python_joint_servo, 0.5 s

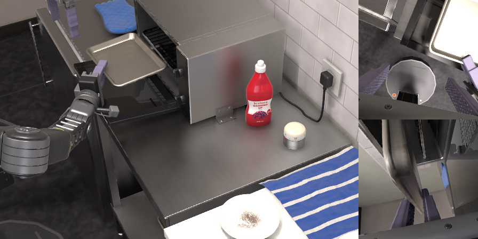R joints 85 52 61 141 99 33 -106, 504 -108 1016, 73 69 1, 0 1 -100, 16. L joints -59 26 -35 87 -4 81 27, 462 17 1123, 0 0 -100, 0 -100 0, 110. Torso joints 565. Camera -117 -1441 2030, 42 64 -65, 81 -59 -5
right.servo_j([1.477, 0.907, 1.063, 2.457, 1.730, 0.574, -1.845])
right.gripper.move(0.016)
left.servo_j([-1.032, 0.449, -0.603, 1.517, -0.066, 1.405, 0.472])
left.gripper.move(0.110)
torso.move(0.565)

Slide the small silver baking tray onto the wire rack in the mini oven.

right.servo_j([1.310, 0.941, 1.025, 2.446, 2.091, 0.628, -2.154])
right.gripper.move(0.000)
left.servo_j([-1.032, 0.448, -0.603, 1.517, -0.066, 1.406, 0.473])
